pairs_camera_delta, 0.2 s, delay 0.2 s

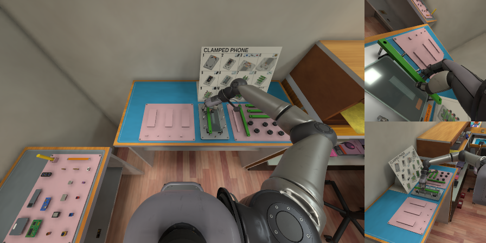R 143 -49 668, -2 53 85, -100 -3 0, 9, tips 13 28 105, 21 49 106, 6 49 106, -8 36 47. Base. Head 0 59. Camera 602, 0 -51 -86

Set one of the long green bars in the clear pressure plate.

position x=+0 y=+1 z=+3 rotation rx=-0.1 ry=-0.6 rz=-0.8 grip=-9 thumb thumb_x=+2 thumb_y=+18 thumb_z=-6 index index_x=-2 index_y=-9 index_z=-3 middle middle_x=-1 middle_y=-9 middle_z=-4 ring ring_x=+0 ring_y=+0 ring_z=+0 | base forward=+0 left=+0 turn_left=+0.0
